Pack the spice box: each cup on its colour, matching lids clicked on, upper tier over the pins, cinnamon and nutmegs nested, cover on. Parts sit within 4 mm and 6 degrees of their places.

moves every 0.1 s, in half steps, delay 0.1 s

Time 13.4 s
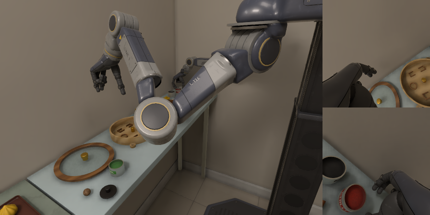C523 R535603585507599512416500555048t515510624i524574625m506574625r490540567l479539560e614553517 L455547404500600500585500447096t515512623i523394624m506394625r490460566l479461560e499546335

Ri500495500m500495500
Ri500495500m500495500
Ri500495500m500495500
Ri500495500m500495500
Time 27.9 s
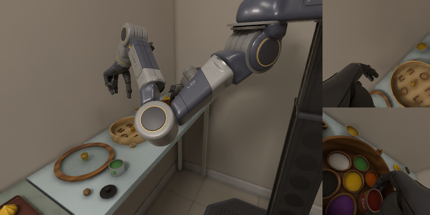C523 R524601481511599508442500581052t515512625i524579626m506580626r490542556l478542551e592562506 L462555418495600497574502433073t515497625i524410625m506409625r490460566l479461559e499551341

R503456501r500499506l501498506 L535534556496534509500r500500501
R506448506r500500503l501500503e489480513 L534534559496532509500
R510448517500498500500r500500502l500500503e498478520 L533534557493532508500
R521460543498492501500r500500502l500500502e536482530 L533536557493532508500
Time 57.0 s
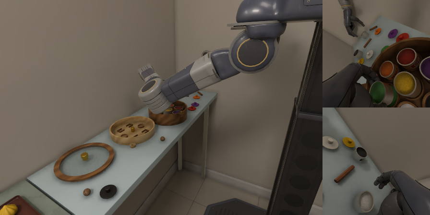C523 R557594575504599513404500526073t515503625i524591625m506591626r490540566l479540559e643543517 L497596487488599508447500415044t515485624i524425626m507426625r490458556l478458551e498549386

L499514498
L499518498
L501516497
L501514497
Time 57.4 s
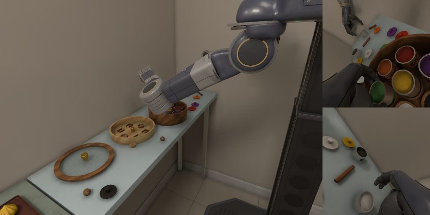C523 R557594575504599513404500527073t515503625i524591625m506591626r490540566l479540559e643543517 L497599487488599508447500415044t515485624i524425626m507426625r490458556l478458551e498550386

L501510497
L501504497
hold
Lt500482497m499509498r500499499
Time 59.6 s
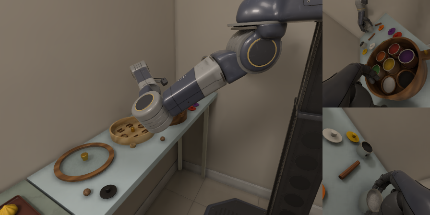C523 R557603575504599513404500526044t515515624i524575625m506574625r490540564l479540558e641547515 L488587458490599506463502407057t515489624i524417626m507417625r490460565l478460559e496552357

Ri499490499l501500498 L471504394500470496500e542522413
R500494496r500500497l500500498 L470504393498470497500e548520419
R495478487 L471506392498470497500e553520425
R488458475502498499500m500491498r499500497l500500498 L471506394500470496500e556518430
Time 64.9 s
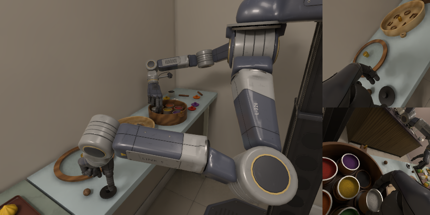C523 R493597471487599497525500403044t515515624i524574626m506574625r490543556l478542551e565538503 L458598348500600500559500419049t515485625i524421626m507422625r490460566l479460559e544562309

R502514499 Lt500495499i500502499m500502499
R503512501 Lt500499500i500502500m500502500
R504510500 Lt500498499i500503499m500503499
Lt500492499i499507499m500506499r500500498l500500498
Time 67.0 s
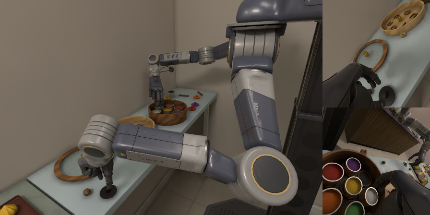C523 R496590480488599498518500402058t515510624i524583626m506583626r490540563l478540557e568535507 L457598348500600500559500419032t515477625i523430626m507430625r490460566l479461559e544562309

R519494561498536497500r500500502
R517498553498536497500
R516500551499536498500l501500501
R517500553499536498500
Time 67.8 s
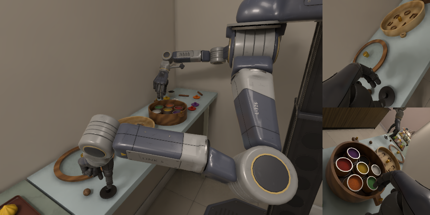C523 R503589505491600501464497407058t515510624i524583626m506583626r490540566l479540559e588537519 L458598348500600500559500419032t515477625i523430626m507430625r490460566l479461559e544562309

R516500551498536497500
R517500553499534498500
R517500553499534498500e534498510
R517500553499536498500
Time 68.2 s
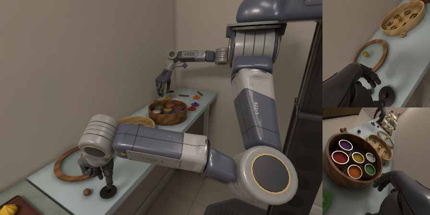C523 R506589515493600501444497417058t515510624i524583626m506583626r490540566l479540559e596539521 L458598348500600500559500419032t515477625i523430626m507430625r490460566l479461559e544562309

R517498553499536498500
R517500553497536499500
R516500551497536499500
R516500551499536498500
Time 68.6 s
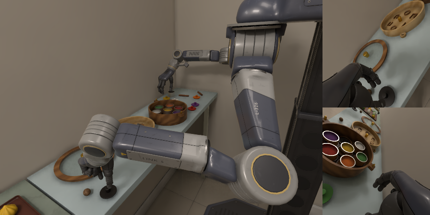C523 R509590528495600501421497439058t515510624i524583626m506583626r490540566l479540559e603539523 L458598348500600500559500419032t515477625i523430626m507430625r490460566l479461559e544562309

R517500553498536497500e522490506
R517500553498536497500
R517500553499536498500
R516500551499534498500
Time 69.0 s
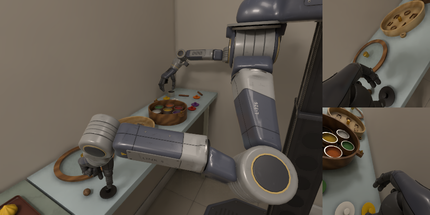C523 R513590539498600501407498462058t515510624i524583626m506583626r490540566l479540559e608538524 L458598348500600500559500419032t515477625i523430626m507430625r490460566l479461559e544562309

R517502553499534498500
R519504561499536498500
R522508566499534498500e505490504
R518514559499522498500
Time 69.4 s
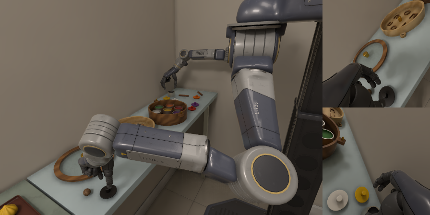C523 R516591552499600500401499488058t515510624i524583626m506583626r490540566l479540559e611538524 L458598348500600500559500419032t515477625i523430626m507430625r490460566l479461559e544562309

R516520547500510500500
R509514523
R504504507502500499500
L502498499
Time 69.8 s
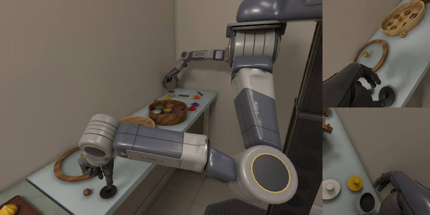C523 R519594560500600499400500496058t515510624i524583626m506583626r490540566l479540559e610538524 L458598348500600500559500419032t515477625i523430626m507430625r490460566l479461559e544562309

hold
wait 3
R501498497
hold
hold
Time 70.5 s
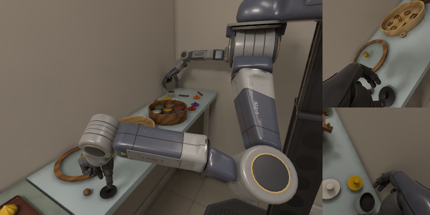C523 R519594560500600500400500496058t515510624i524583626m506583626r490540566l479540559e610537524 L458598348500600500559500419032t515477625i523430626m507430625r490460566l479461559e544562309

hold
R503514501t500498500i500502500m500503500
R503530501
R502538499
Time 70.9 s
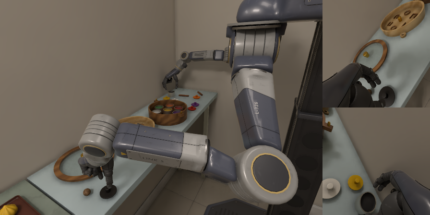C523 R519595560500600500400500496058t515510624i524584626m506584626r490540566l479540559e610538524 L458598348500600500559500419032t515477625i523430626m507430625r490460566l479461559e544562309

R499534498
R501524497
R502510499
R503502501
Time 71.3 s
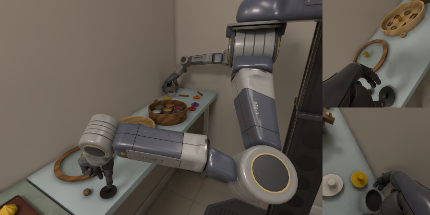C523 R518603560500600500400500495061t515509624i524585626m506586626r490540566l479540559e608542522 L458598348500600500559500419032t515477625i523430626m507430625r490460566l479461559e544562309

R502500499
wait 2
Rt500504500i500497500m500496500
Rt500505500i500496500m500495500
Rt500505500i500496500m500495500
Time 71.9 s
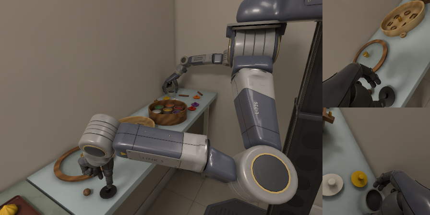C523 R518603560500600500400500496060t515509624i524584626m506585626r490540566l479540559e608542522 L458598348500600500559500419032t515477625i523430626m507430625r490460566l479461559e544562309

Rt500504500i500495500m500494500
Rt500504500i500495500m500494500
Rt500504500i500494500m500494500
Rt500499500i500494500m500494500
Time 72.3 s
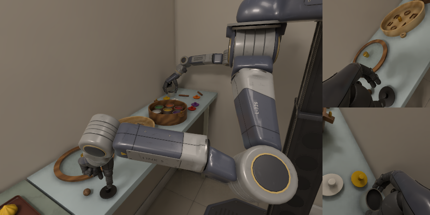C523 R518603560500600500400500496048t515515624i524578626m506577626r490540566l479540559e608542522 L458598348500600500559500419032t515477625i523430626m507430625r490460566l479461559e544562309

Rt500502499i499498499m500498499
Rt500510499i499497499m500497498r500500498l500500499
Rt501519498i499495499m500495498r500500497l500500497
Rt501519497i499492499m500493498
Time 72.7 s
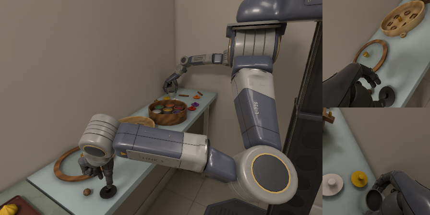C523 R518603560500600500400500496045t515515624i524576625m506575625r490540565l479540558e608542522 L458598348500600500559500419032t515477625i523430626m507430625r490460566l479461559e544562309

Rt501518497i499490499m500491498r500500497l501500498
R502494496m500490498r500500497l501501498
R501476490l501501498
R501456478i499490498r500500497l500500498e519480510
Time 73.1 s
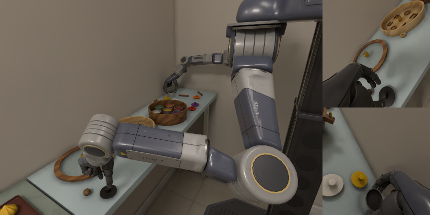C523 R518602560500600500400500495043t515517624i524576626m506575625r490540561l479540555e608542522 L458598348500600500559500419032t515477625i523430626m507430625r490460566l479461559e544562309

R498444453501502502500l500500498e531472514
R492442426r500501497l500500498e534476510
R489450409500502500500e526484505
R489462402l500501498e519484505
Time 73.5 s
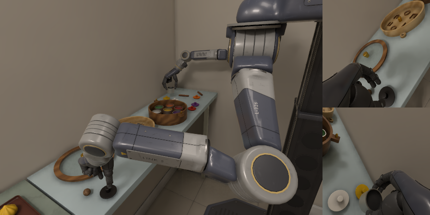C523 R517591548500600501400500497043t515516624i524575625m506574626r490541558l479540553e615537525 L458597348500600500559500419032t515477625i523430626m507430625r490460566l479461559e544562309

R487470399498504501500r499501499e510482506
R486476397e500484504
R488480396497504499500e490486503
R488482396r500501499e483490503
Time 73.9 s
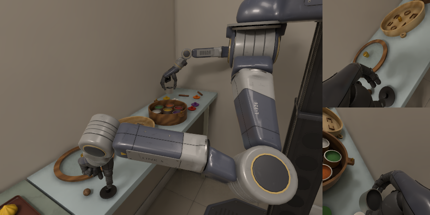C523 R514585526500600500400500499043t515516624i524575625m506574626r490542557l478541551e618534526 L458598348500600500559500419032t515477625i523430626m507430625r490460566l479461559e544562309

R487486394500502500500e474488503
R487488394500504500500
R488492396
R488494396498504501500
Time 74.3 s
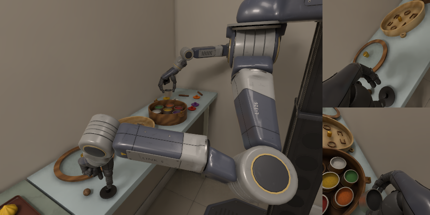C523 R511582503500600501400500501043t515516624i524575625m506574626r490542556l478541551e613531526 L458598348500600500559500419032t515477625i523430626m507430625r490460566l479461559e544562309

R488498396498504501500e445504493
R488502396e438504490
R488508396499504498500e429514481
R489518398e428520475
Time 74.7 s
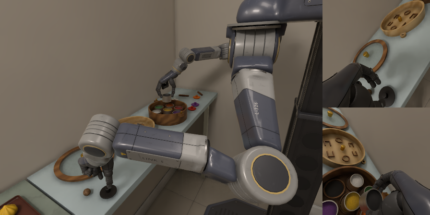C523 R507582481500600500400500504043t515516624i524575625m506574626r490542556l478541551e601532525 L458598348500600500559500419032t515477625i523430626m507430625r490460566l479461559e544562309

R489534407500504500500e436532470
R492550419e446538467
R497554446e468536473
R500548477e491528484
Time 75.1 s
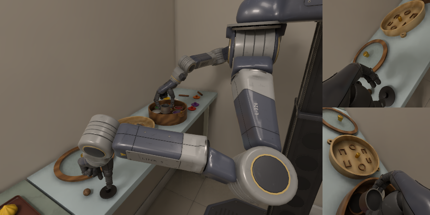C523 R505591461500600500400500506043t515516624i524575625m506574626r490542556l478541551e587539518 L457598348500600500559500419032t515477625i523430626m507430625r490460566l479461559e544562309

R503528494e499514494
hold
hold
hold
R501504502
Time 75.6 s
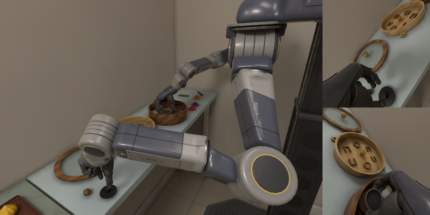C523 R505596460500600500400500506043t515516624i524575625m506574626r490542556l478541551e586542516 L458598348500600500559500419032t515477625i523430626m507430625r490460566l479461559e544562309

R502512503
R502516503
R503516501
R503514501
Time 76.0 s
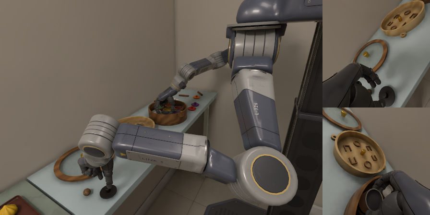C523 R505599460500600500400500506043t515516624i524575625m506574626r490542556l478541551e586544515 L457598348500600500559500419032t515477625i523430626m507430625r490460566l479461559e544562308

R503510501
R503506501
hold
hold
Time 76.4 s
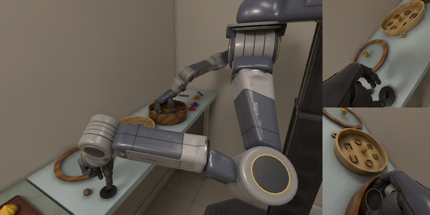C523 R505601460500600500400500506043t515516624i524575625m506574626r490542556l478541551e587545515 L457598348500600500559500419032t515477625i523430626m507430625r490460566l479461559e544562308

R503498501t501514498i500493499m500493498
Rt500505500i500498500m500498500
Rt500499500i500501500m500501500
Rt500498500i499502500m500502500
R503498501t500497500i500503500m500503500
R503494501t500496500i500504500m500504500
R507476505t500496500i500505500m500506500r500500503l500500503
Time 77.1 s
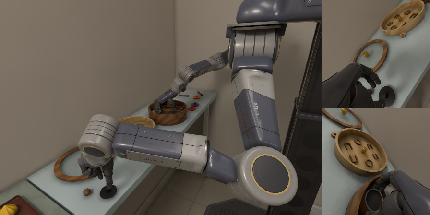C523 R505601460500600500400500506050t515513625i524578626m506578626r490542556l478541551e586545515 L457598348500600500559500419032t515477625i523430626m507430625r490460566l479461559e544562308

R516456512t500498500r500499504l500499503
R536446530500502500500r500500505l501498506e529466525
R556446548500504500500r500499504l500499504e558464536
R571458558500506500500r500500503l500500503e583474535
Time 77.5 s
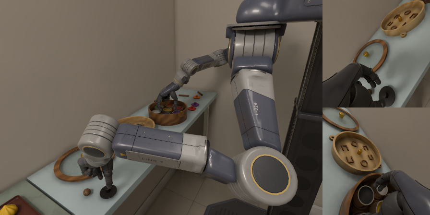C523 R510592464500600500400500507057t515510625i524582626m506583626r490542561l479540556e590541518 L457598348500600500559500419032t515477625i523430626m507430625r490460566l479461559e544562309

R577472564500506500500r500500502l500500502e598482529
R579484568500506500500r500500502e607482521
R579492568500506500500e614480512
R579500568500506500500r500500501l501500501
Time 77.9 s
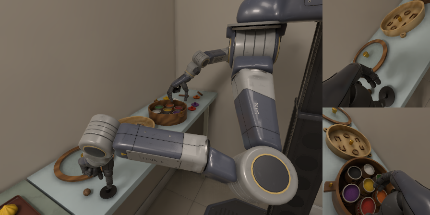C523 R526586479500600500401499512057t515510625i524582626m506583626r490541564l478540558e611536525 L458598348500600500559500419032t515477625i523430626m507430625r490460566l479461559e544562309

R578508566r500499501
R573526562500504500500
R563542553499506498500r500499501l500499501
R541548534e555504479
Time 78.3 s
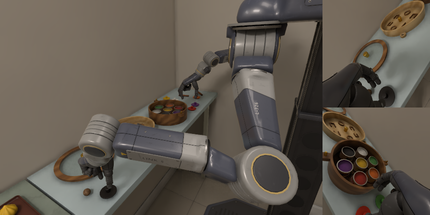C523 R542590492499600500401499515057t515510625i524582626m506583626r490540565l479540559e637533523 L458598348500600500559500419032t515477625i523430626m507430625r490460566l479461559e544562309

R519544517500502500500e522510487
R506528506
R503510501
hold
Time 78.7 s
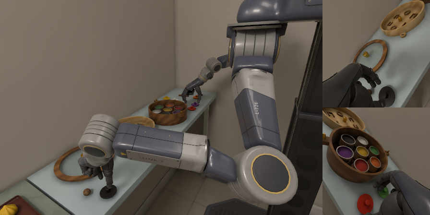C523 R546598496500600500401500517057t515510625i524582626m506583626r490540566l479539560e645535519 L458598348500600500559500419032t515477625i523430626m507430625r490460566l479461559e544562309

hold
Rt500504500i500496500m500495500
Rt500512500i500488500m500487500
Ri500488500m500487500
Rt500511500i500488500m500488500
